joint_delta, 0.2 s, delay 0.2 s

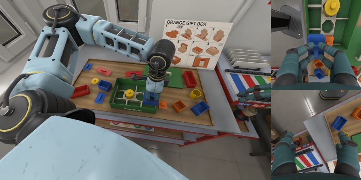R joints 88 52 -74 90 -91 105 128, 514 -277 208, 0 0 -100, 0 100 0, 112, tips 19 -66 131, 19 66 131, -19 66 131, -19 -66 131. L joints 105 43 -101 126 -83 83 106, 360 106 149, 1 0 -100, 92 40 1, 7, tips 18 12 130, 19 -11 130, -19 -11 130, -19 13 130. Torso joints 684. Base. Head 33 56. Camera 114 38 552, 47 30 -83, 54 -84 0

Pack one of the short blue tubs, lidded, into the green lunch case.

R500500500501500500500500 L497501498501502500505493t500488495i500519491m500519490r500481491 B500500500 E499500
